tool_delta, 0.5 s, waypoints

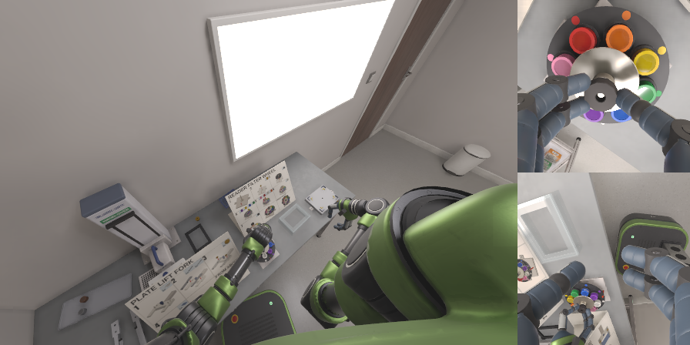R 348 751 342, -15 99 2, 48 9 -87, 32, tips 0 -25 146, 12 24 146, -12 24 146. L 20 934 295, -3 99 -10, 29 10 95, 20, tips 0 18 145, 12 -20 147, -12 -18 147. Base. Camera 1823, 0 77 64, 100 0 0

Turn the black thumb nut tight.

R500500500t500499499i500499500m500500500 L502499500500497471513t500508500i500493500m500492500 B500501500
